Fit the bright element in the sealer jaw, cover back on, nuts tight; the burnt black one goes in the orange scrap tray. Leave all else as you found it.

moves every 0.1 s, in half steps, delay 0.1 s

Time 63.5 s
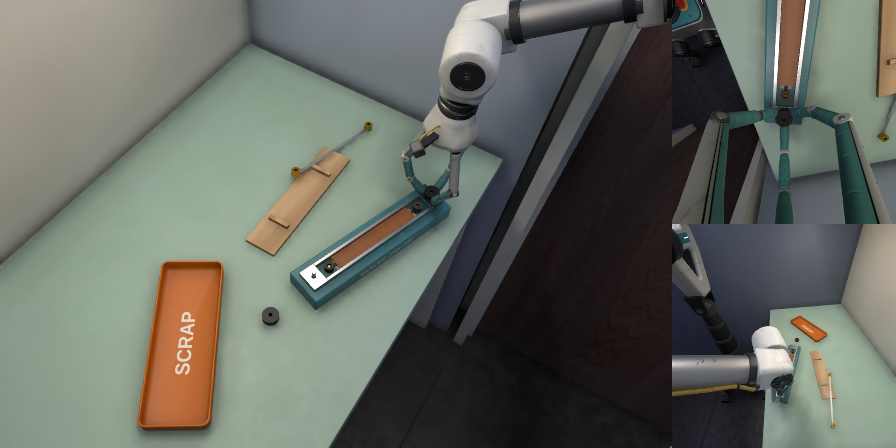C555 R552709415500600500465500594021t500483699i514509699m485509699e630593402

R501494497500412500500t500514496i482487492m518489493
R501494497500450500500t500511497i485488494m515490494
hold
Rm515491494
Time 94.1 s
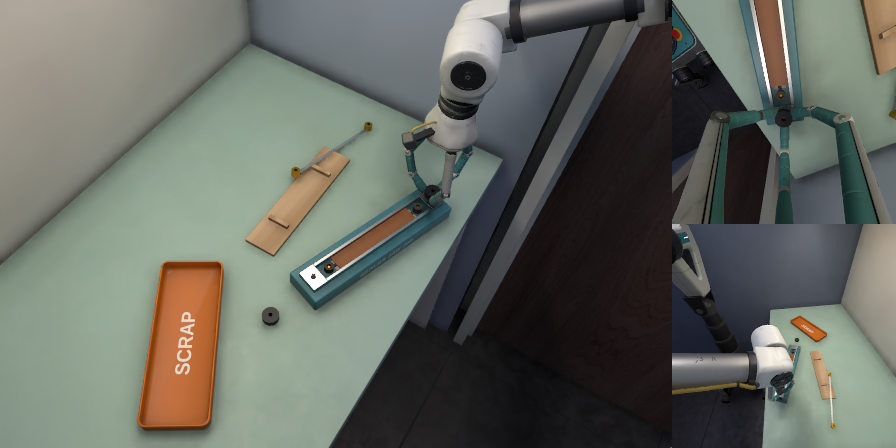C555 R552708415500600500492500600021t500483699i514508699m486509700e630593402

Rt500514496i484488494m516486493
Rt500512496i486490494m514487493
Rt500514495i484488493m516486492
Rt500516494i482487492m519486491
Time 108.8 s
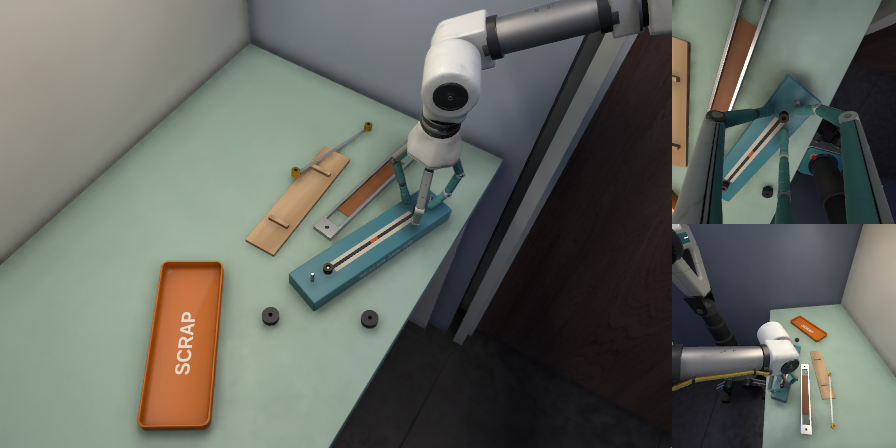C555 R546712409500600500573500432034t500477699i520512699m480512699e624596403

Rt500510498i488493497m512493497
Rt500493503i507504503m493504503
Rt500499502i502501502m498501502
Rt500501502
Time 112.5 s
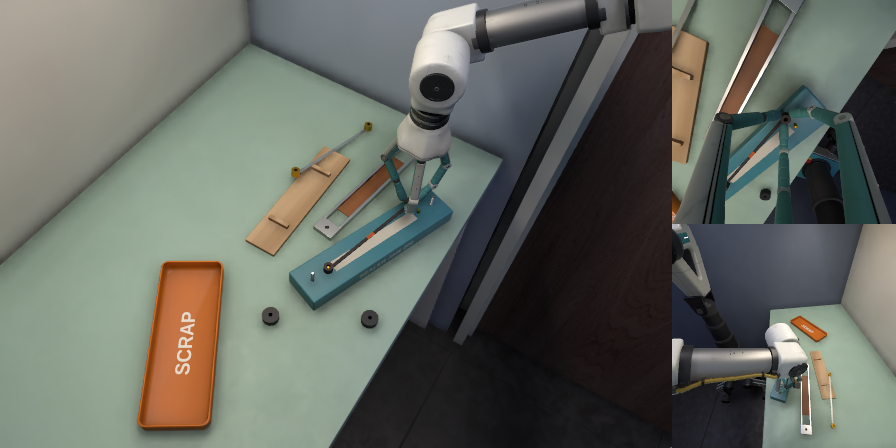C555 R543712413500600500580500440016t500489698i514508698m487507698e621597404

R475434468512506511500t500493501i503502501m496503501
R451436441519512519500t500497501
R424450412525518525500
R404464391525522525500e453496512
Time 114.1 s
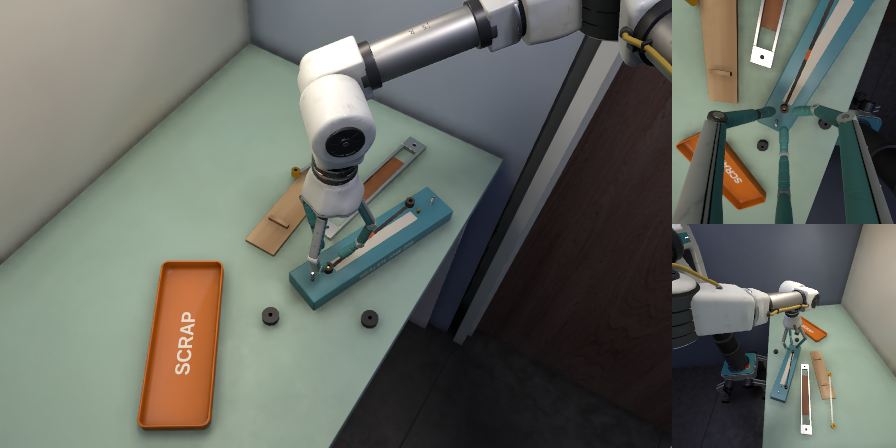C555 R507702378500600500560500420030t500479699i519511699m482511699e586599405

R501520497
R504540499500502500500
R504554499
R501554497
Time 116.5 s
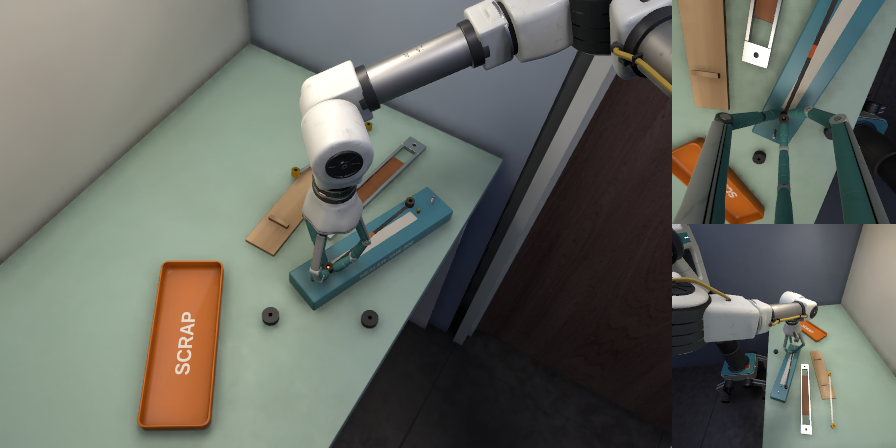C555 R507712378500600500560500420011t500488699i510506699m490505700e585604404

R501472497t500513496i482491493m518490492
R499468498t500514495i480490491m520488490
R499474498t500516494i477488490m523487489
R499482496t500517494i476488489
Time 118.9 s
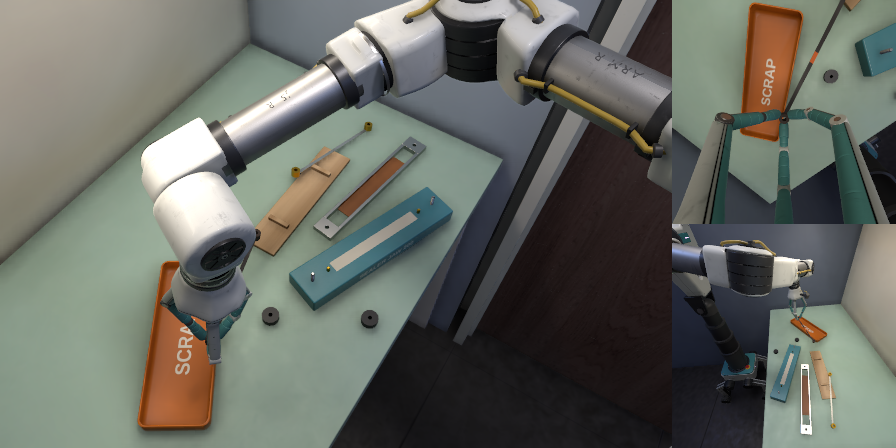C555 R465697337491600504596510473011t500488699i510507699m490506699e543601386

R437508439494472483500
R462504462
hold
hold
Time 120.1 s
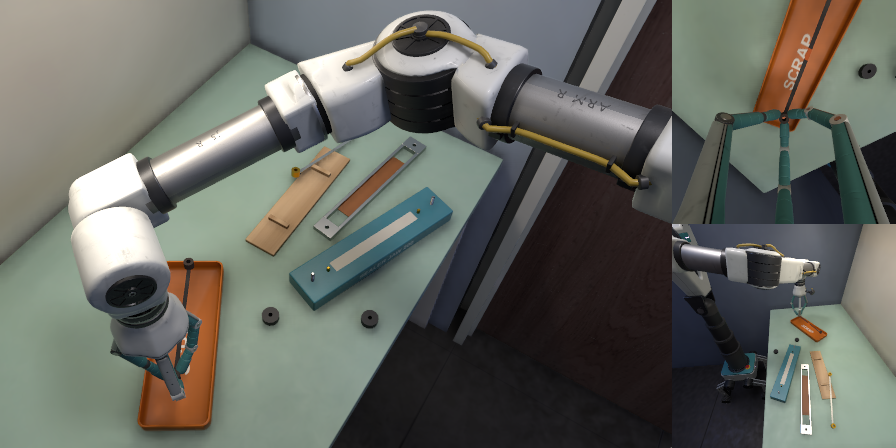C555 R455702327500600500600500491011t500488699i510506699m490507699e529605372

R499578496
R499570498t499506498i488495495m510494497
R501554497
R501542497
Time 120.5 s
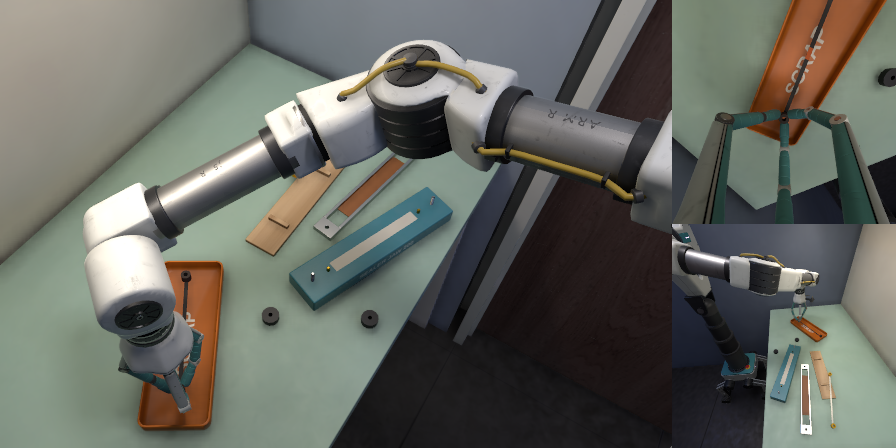C555 R455714327500600500600500496011t500488699i510506699m490506699e528612369

hold
hold
R501502497
R501500497
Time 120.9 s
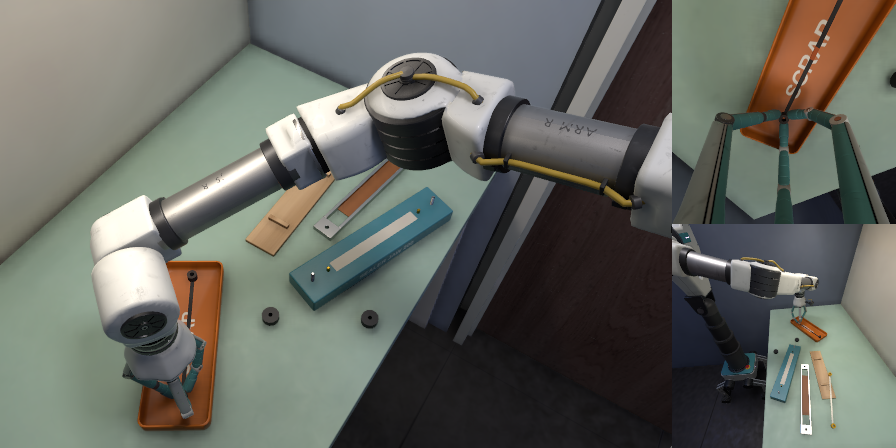C555 R455719326500600500600500496011t500488699i509506699m489506700e528615367

hold
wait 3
R502500499
hold
hold
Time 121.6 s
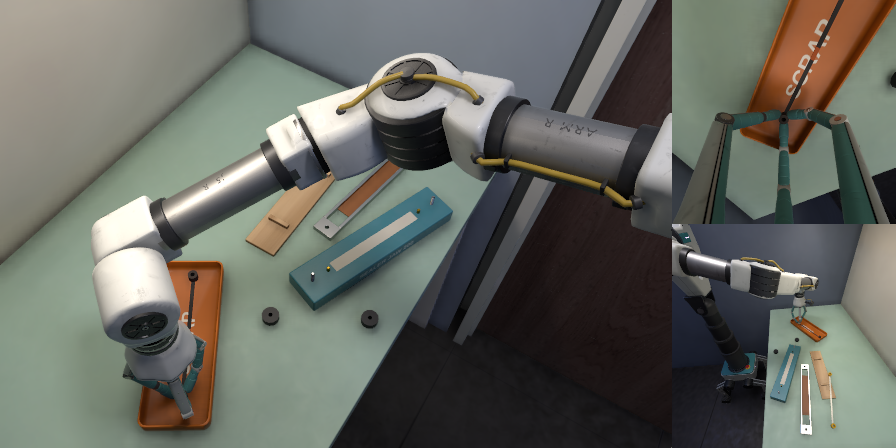C555 R455719326500600500600500496011t500488699i509506699m489506700e528615367

R502500499500498500500t500503499i495498498m506498498
Rt500501500i500500501m501500500
Rt500499500i501500500m499501500
Rt500498500i501501500m499501500
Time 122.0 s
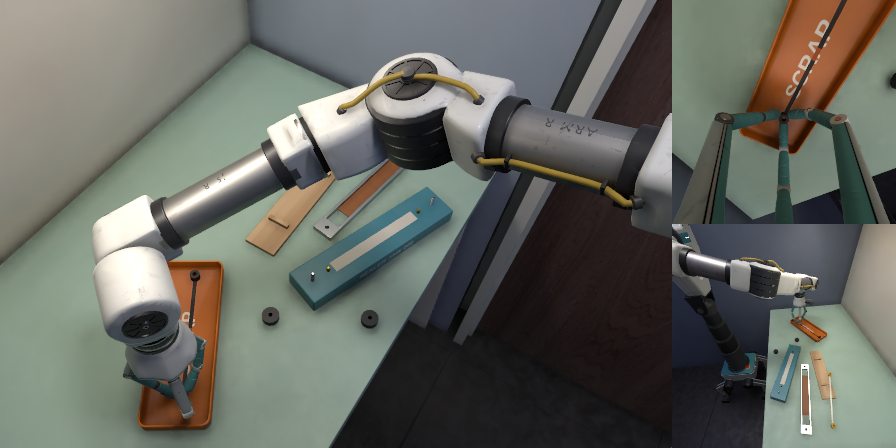C555 R455719327500600499600500497013t500487699i510507699m488506700e529615367

Rt500498500i502501500m498501500
R501494497t500497500i502501500m497502500
R501472497t500493500i508504500m492505500
R500444500503498501500i509505500m491506500
R506412513504494505500i506503500m496503500
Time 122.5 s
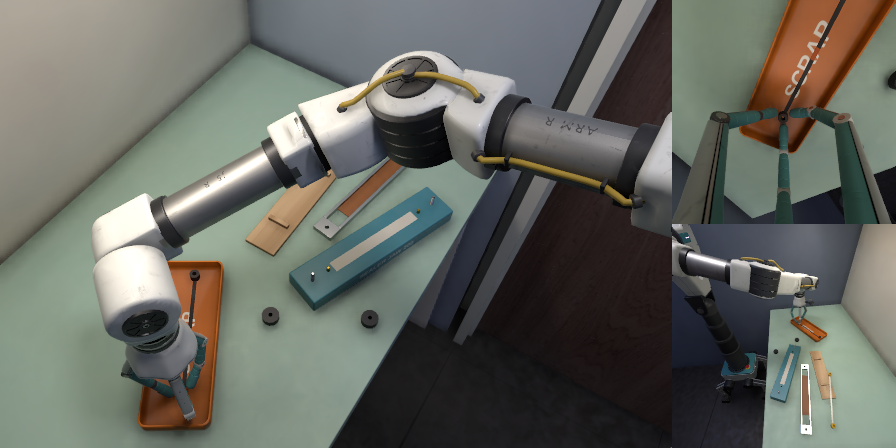C555 R455717327500600500600500497026t500481699i516510699m483509699e529615368

R516396535505488509500i501500500
R533412573510476516500
R547442609516464522500m501499500
R560470634522456527500
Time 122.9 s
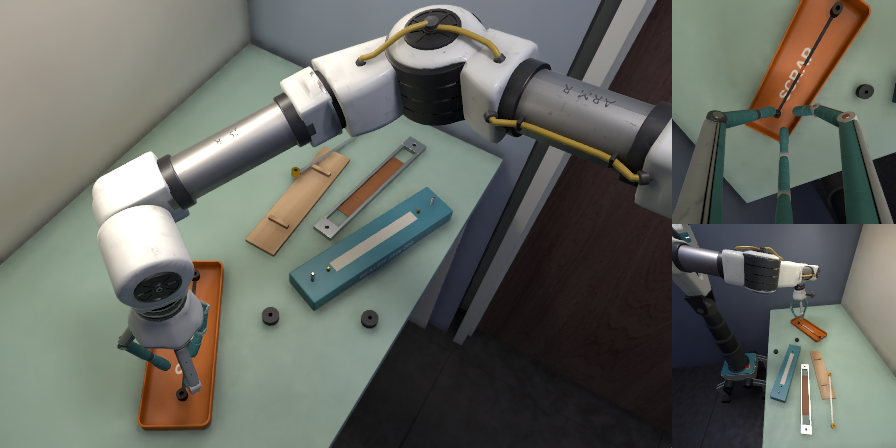C555 R457703334494600503600506505031t500479699i519511699m480511699e533606375

R566482645523452526500
R566486647525450523500e627464588
R564490647525450519500e627464577
R563492650523450511500
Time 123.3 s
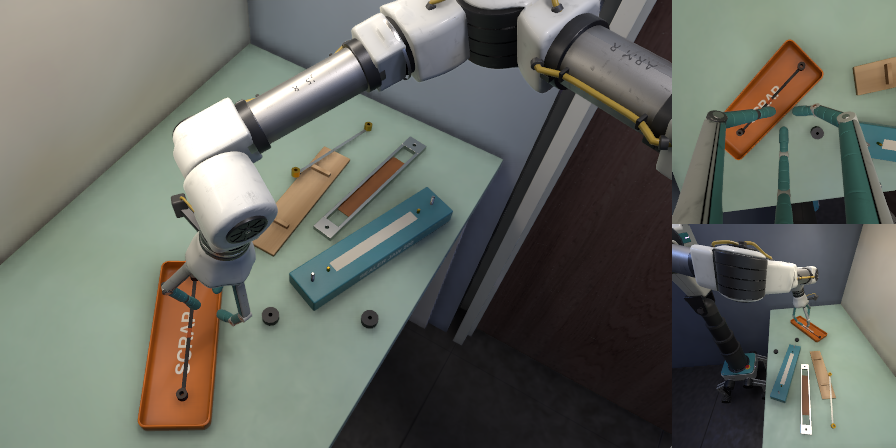C555 R466700358478597511593517532031t500479699i519511699m481511699e551600391

R561494650520450504500
R559496651516452497500
R558498654513452489500
R556500654508452480500
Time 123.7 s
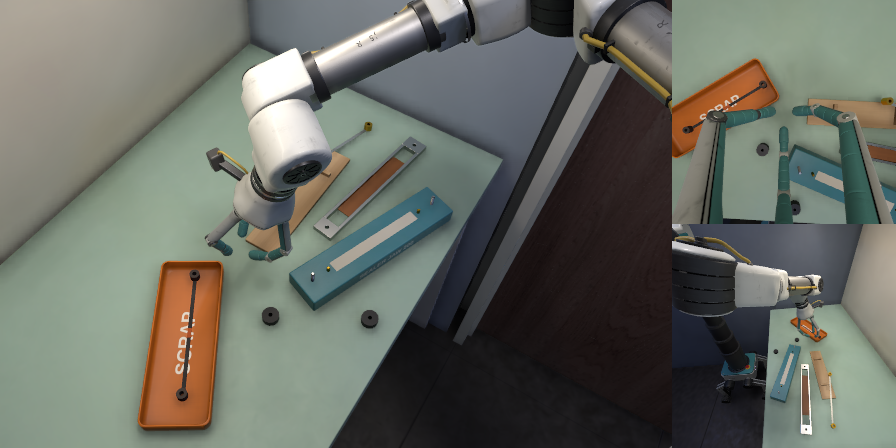C555 R474700382472595515581515557031t500479699i519511699m481511699e569596401

R555502657502450476500
R553504657496450470500
R552506655493448466500
R548506649491450467500e478518492
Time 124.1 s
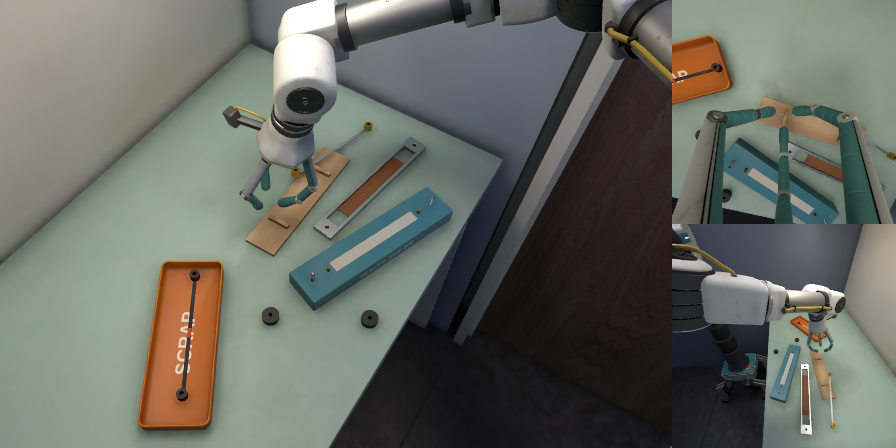C555 R483701407482598510565504576031t500479699i519511699m481511699e579596404

R543506635490454470500
R536508606490462476500
R528510577492472484500
R517508543497482491500
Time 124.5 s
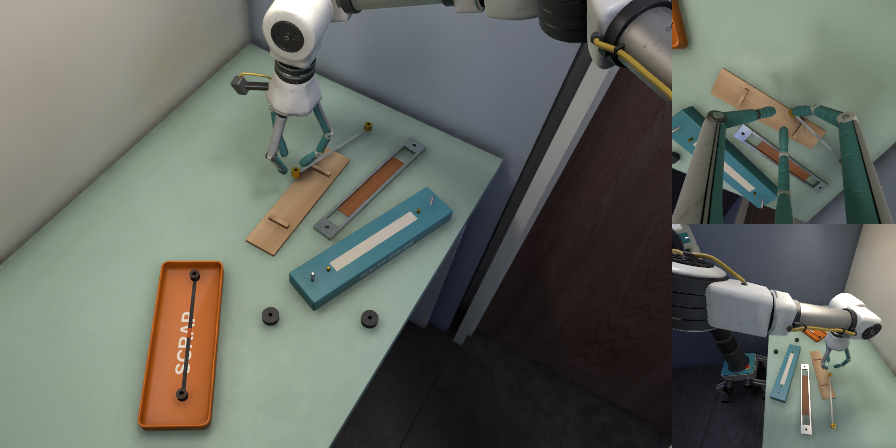C555 R491703427497600501545500589031t500479699i519511699m481511699e575599402

R509504520
R504500505
hold
R501498497500500500500
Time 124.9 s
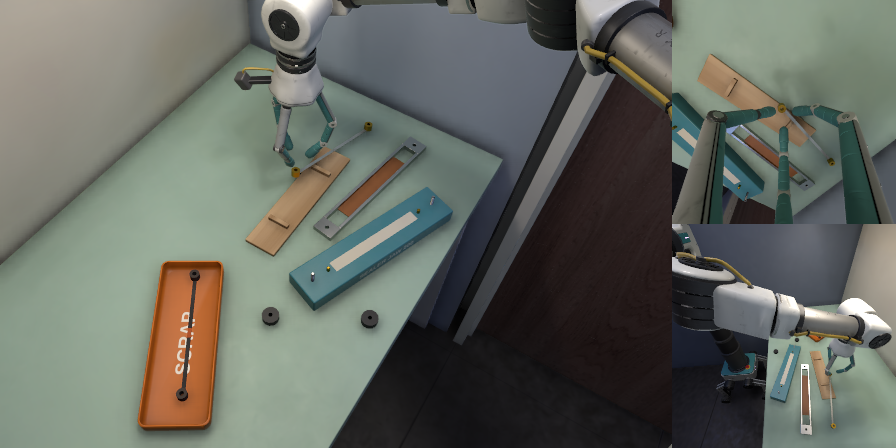C555 R492704431500600500540500592031t500479699i519511699m481511699e572601401

hold
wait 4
R501494496
hold
hold
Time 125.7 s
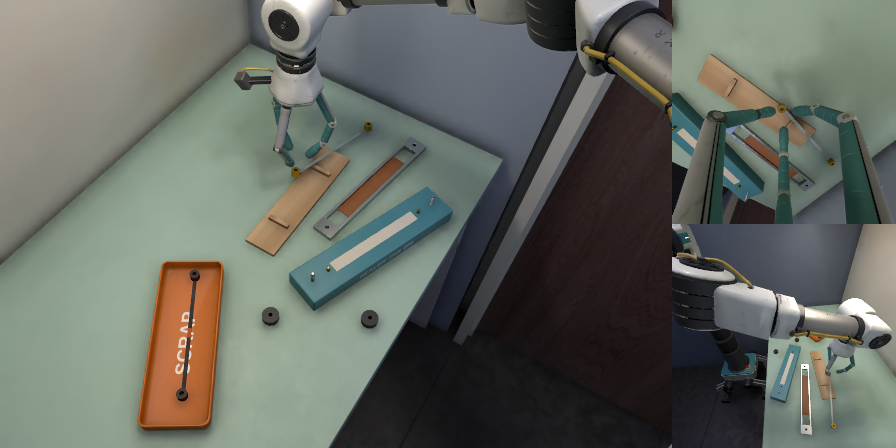C555 R492704431500600500540500591031t500479699i519511699m481511699e572601401

hold
hold
R502506499494498502500
R504516499487496504500
R504532499485496507500
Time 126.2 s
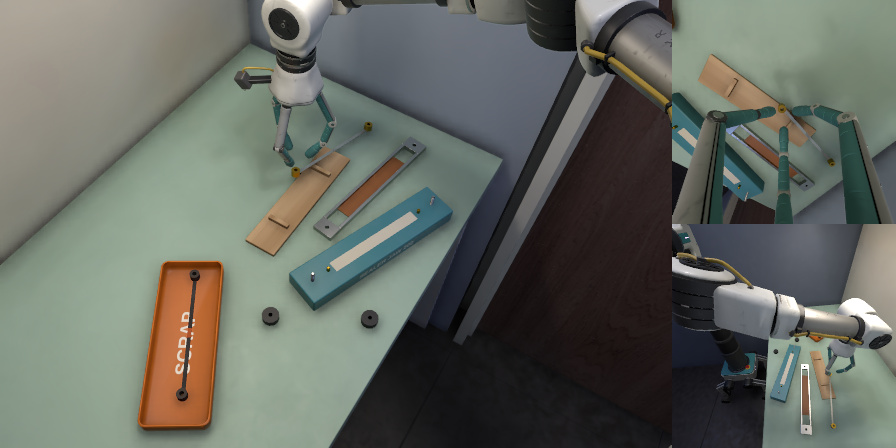C555 R492704431499600498540502592031t500479699i519511699m481511699e572601401

R504542499485496507500
R503546495
R502544493
R500530494
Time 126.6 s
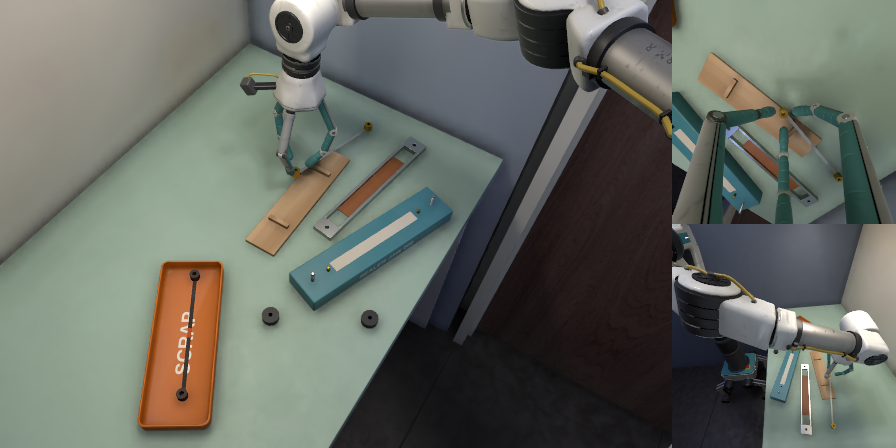C555 R492711431497600491538510592031t500479699i519511699m481511699e571606400

hold
hold
hold
hold
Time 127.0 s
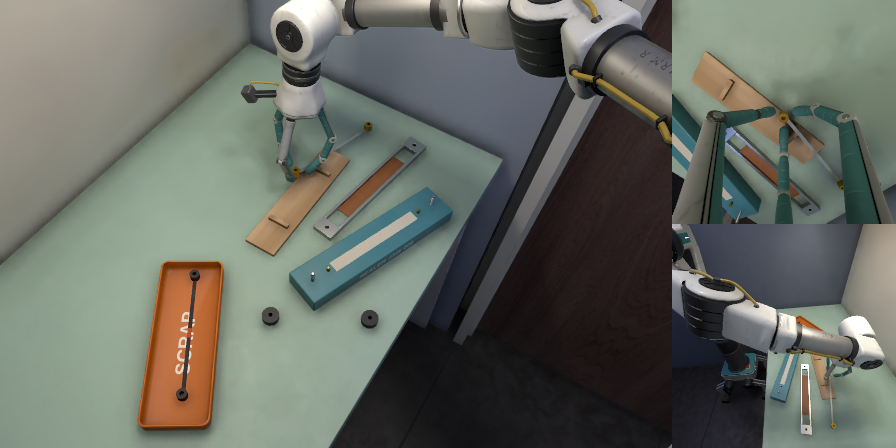C555 R492714430496599491538510592031t500479699i519511699m481511699e570609399

Rt500502500i498499500m502499500
Rt500504500i497498500m504498500
Ri497498500
Rt500504500i497498500m504498500
Rt500504500i497498500m504498500
Rt500504500i497498500m504498500
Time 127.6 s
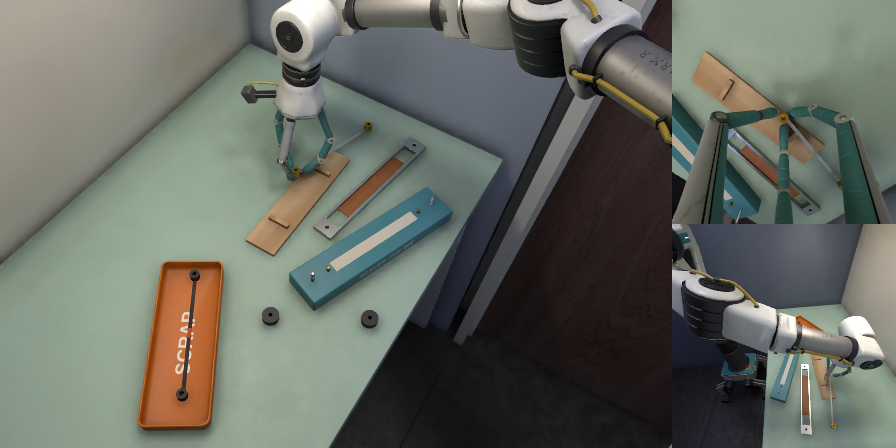C555 R492714430496599491538510592022t500483699i515509699m485508699e570609399

Rt500504500i497498500m504498500
Rt500504500i497498500m504498500
Rt500500501i497498500m504498500
Rt500502499i497499499m503498499
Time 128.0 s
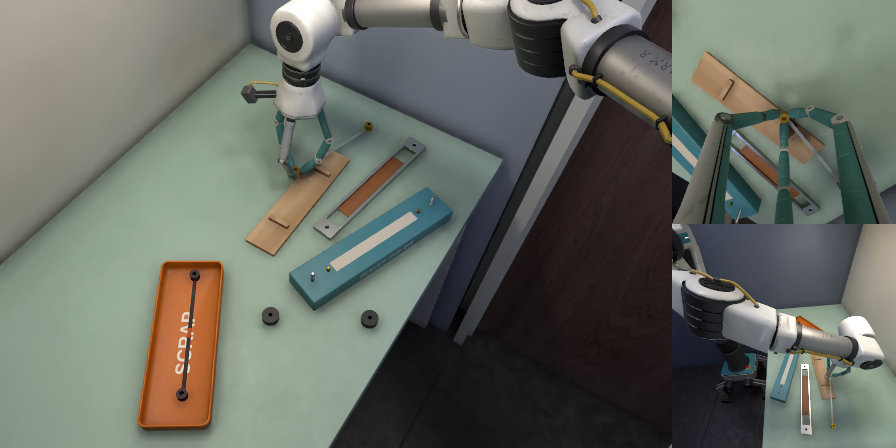C555 R492714430496599491538510592014t500487699i512507699m489507700e570609399

Rt500507497i492496497m508495496
R501494496t500511496i487493495m513492494
R501478496504500499500t500511496i487492494m514491494
R502456493508500497500
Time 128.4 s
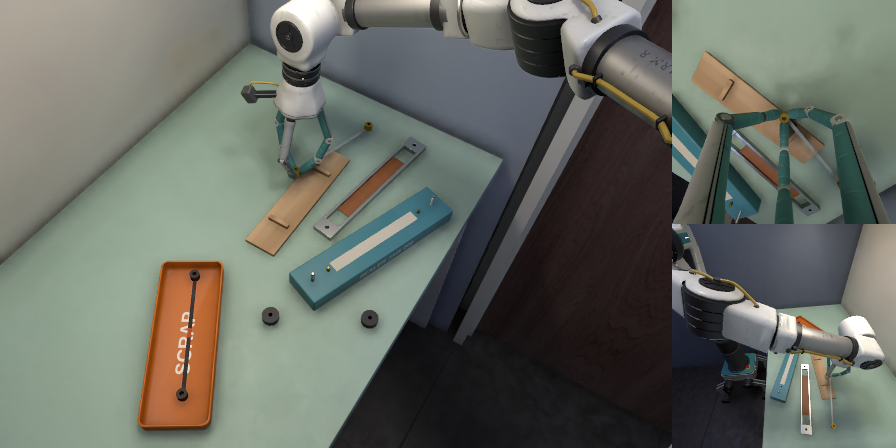C555 R492714430496599491538510592011t500488699i511507699m491506699e570609399

R503420489513500496500i488492495
R505396477518500496500m513491494
R516406446524500502500
R528430413527500512500
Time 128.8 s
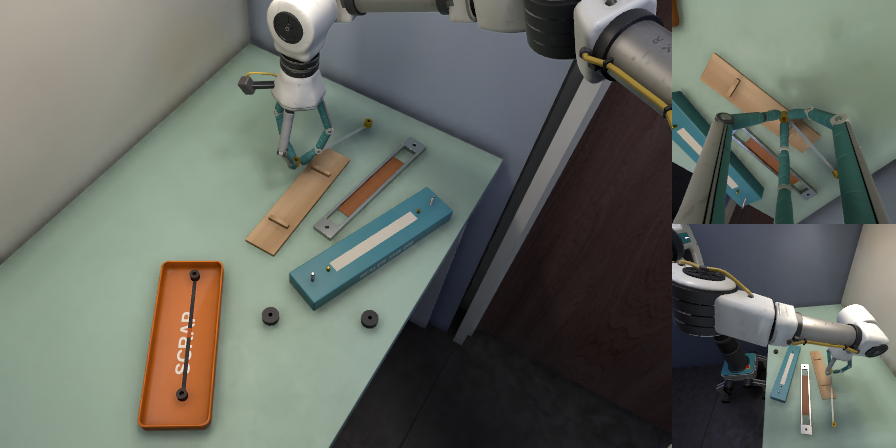C555 R492705430498600496538504592010t500489698i510506699m491506699e573602401

R538460380525500519500e599446524
R543476357522500520500
R544490342
R544502335501500504500
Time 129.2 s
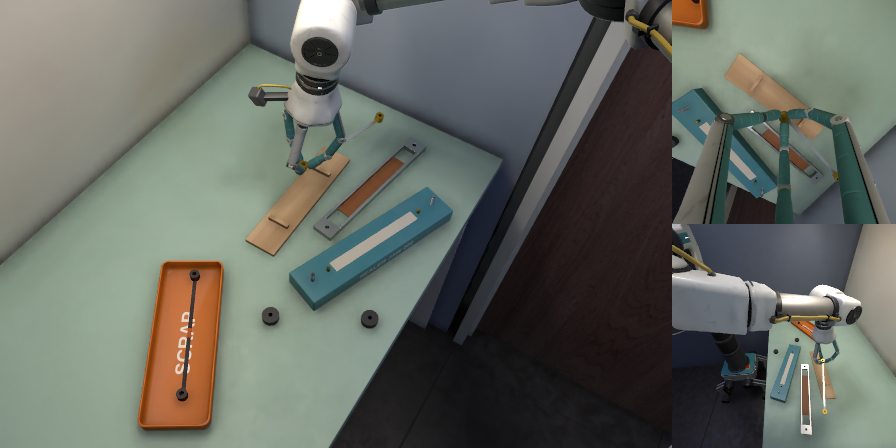C555 R497697416490599511538494592010t500489698i510506699m491506699e587592405

R542510342491502492500
R539518354482502483500
R532518375478500480500i489491495m513490494
R526516401480500479500
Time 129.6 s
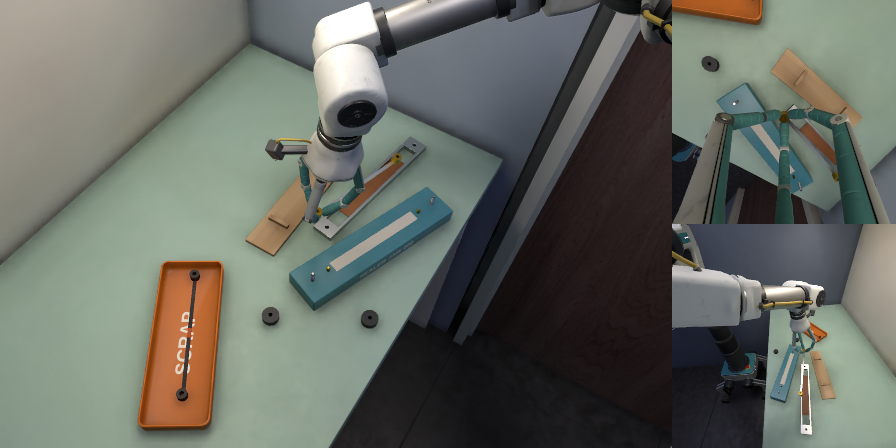C555 R503698392490599510539495592010t500489698i510506699m491506699e590591406

R517510431484500484500
R510504461490500491500
hold
hold
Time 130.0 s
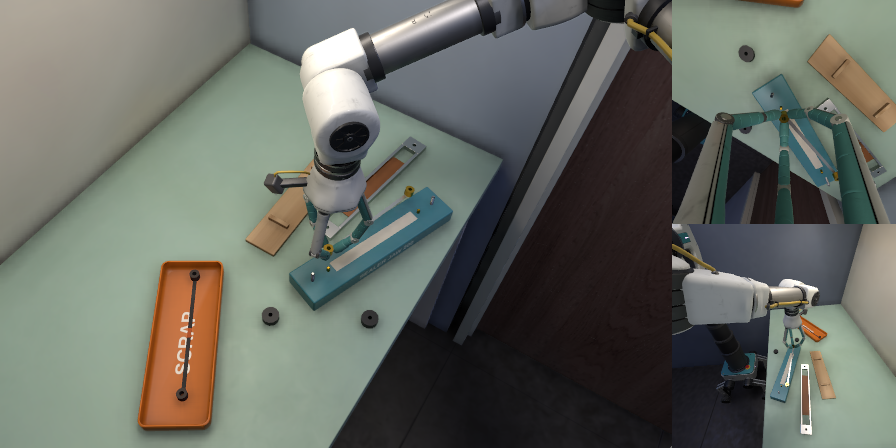C555 R507700378499600501538499592011t500489698i510506699m491506699e585593405

hold
R501498496
hold
R501508497
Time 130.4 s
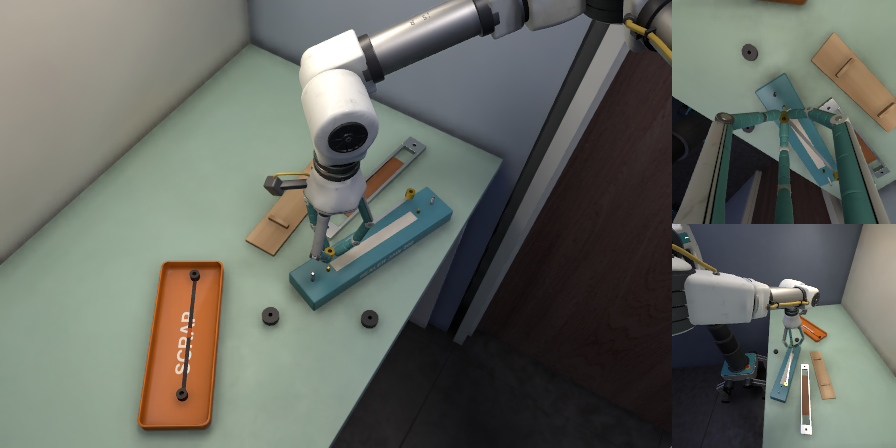C555 R508700378500600500538500592011t500489698i510506699m491506699e585594405

R501528497
R502544499
R501550497e491520497
R501542497e491514497
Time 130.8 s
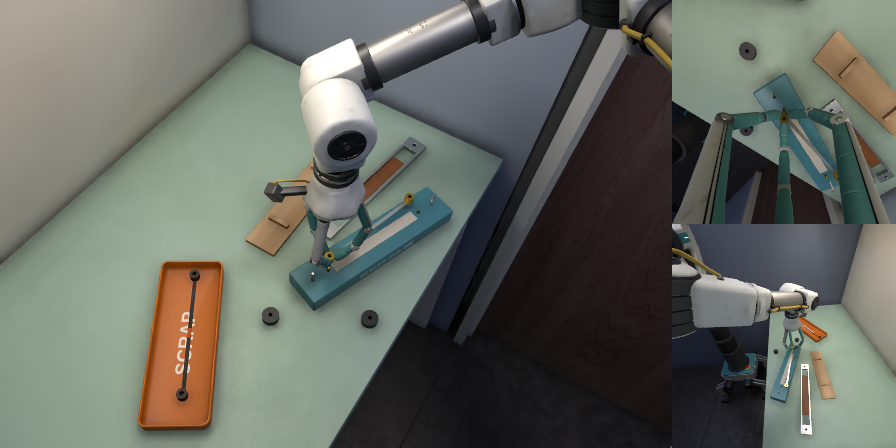C555 R508705378500600500538500592011t500489698i510506699m491506699e584595405

hold
R501510497
hold
Rt500510497i489490495m512490494
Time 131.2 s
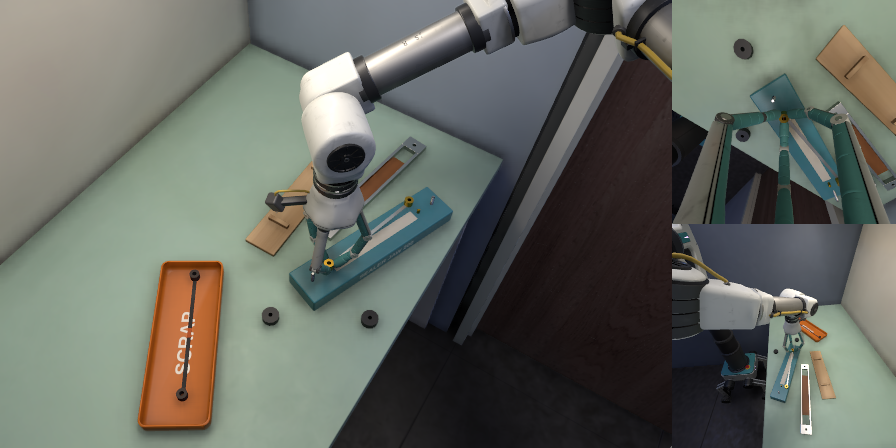C555 R508709378500600500538500592010t500489699i510506699m491506699e583597404

hold
hold
hold
hold
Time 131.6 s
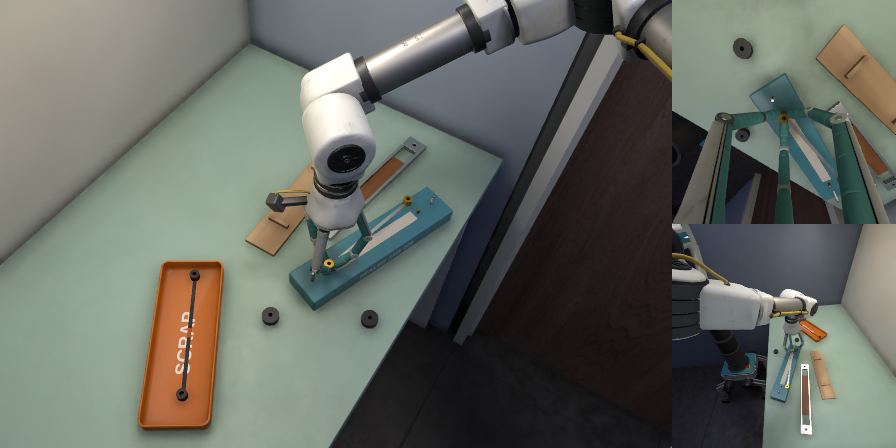C555 R508710378500600500538500592011t500488699i511505699m491505699e583597404

R499498496
R499500496
R499502498
R501502497
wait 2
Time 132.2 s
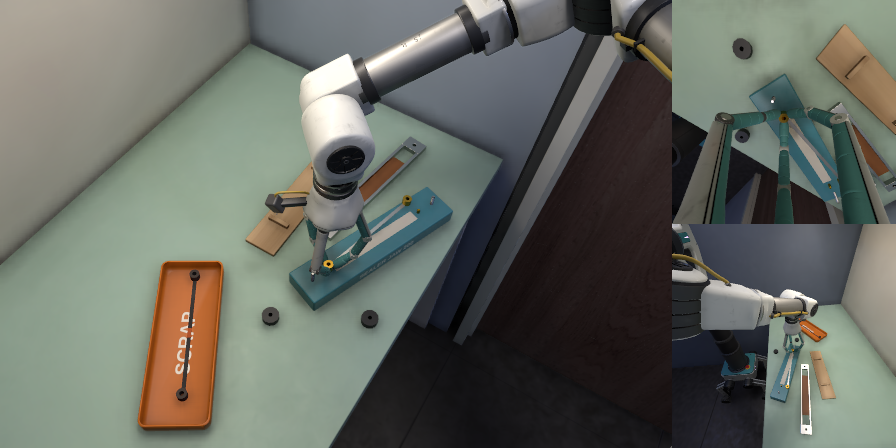C555 R508710378500600500538500592011t500488699i511505699m491505699e583597404

Rm511490495
hold
R501500497t500514495i484489493m515487493
R501504497t500515494i483488492m517486492
R499508498
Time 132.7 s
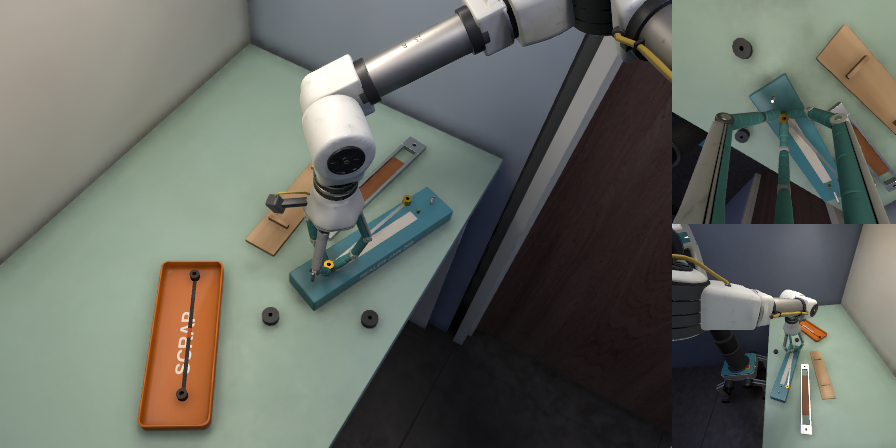C555 R508710378500600500538500592010t500488699i511505699m491505699e583597404

R499510498i483488492
R499510496
hold
hold
